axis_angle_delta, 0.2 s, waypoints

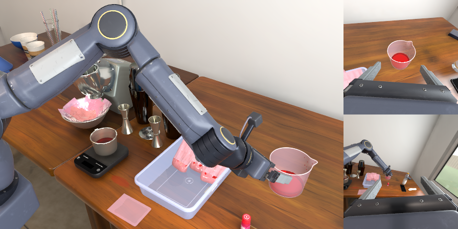R 400 -26 477, 31 95 -7, 87 -26 41, 110. L 516 646 124, 26 74 -63, 94 -33 0, 110. Camera 732 49 683, -55 62 -56, 77 64 -4

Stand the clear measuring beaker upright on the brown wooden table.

right position: 0.0 0.0 0.0
left position: 0.0 -0.4 0.4; rotation: -0.78 0.45 0.43 0.2; gripper: 11.0
